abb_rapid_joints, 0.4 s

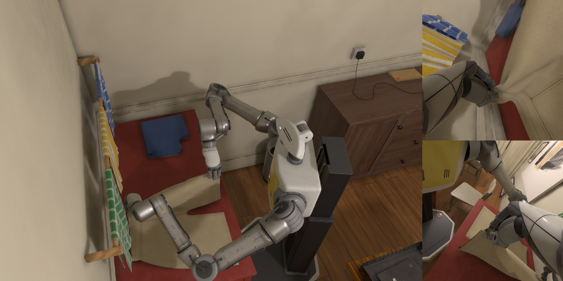R joints 82 54 -47 136 113 -67 -4, 397 -9 1057, 0 0 -100, -28 96 0, 0, tips 18 48 132, 23 64 136, 7 62 135, -11 56 132. L joints 57 40 -39 92 66 -60 -28, 786 129 921, 40 0 -92, -32 94 -14, 0, tips 18 -48 132, 23 -65 137, 6 -61 135, -11 -55 131. Torso joints 632. Base. Camera 357 941 2328, 4 -67 -74, -100 -7 0
T_ROB_R: MoveAbsJ [82.3,53.7,-47.5,136.1,112.8,-66.5,-3.9], vmax, fine, tool0;
T_ROB_R: g_MoveTo 0.0;
T_ROB_R: Set_thumb [18.3,47.8,132.0];
T_ROB_R: Set_index [22.7,64.1,136.0];
T_ROB_R: Set_middle [6.9,61.7,135.1];
T_ROB_R: Set_ring [-10.9,55.9,131.7];
T_ROB_L: MoveAbsJ [56.8,40.2,-38.5,91.7,66.0,-60.0,-27.6], vmax, fine, tool0;
T_ROB_L: g_MoveTo 0.0;
T_ROB_L: Set_thumb [18.3,-48.1,132.3];
T_ROB_L: Set_index [23.3,-65.1,136.6];
T_ROB_L: Set_middle [6.3,-60.9,135.4];
T_ROB_L: Set_ring [-11.2,-54.8,131.4];
Set_torso [631.5];
Set_base [0.0,0.0,0.0];

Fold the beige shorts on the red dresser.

T_ROB_R: MoveAbsJ [81.6,55.1,-46.6,136.0,114.2,-67.0,-5.5], vmax, fine, tool0;
T_ROB_R: Set_thumb [22.3,78.6,114.8];
T_ROB_R: Set_index [21.3,38.9,124.8];
T_ROB_R: Set_middle [6.3,50.0,129.4];
T_ROB_R: Set_ring [-10.9,55.5,131.5];
T_ROB_L: MoveAbsJ [57.2,39.6,-39.0,91.5,64.8,-60.3,-26.3], vmax, fine, tool0;
T_ROB_L: Set_thumb [22.3,-79.9,114.4];
T_ROB_L: Set_index [21.2,-38.0,124.6];
T_ROB_L: Set_middle [5.9,-50.1,129.9];
T_ROB_L: Set_ring [-11.2,-55.3,131.4];
Set_base [0.1,0.1,0.0];
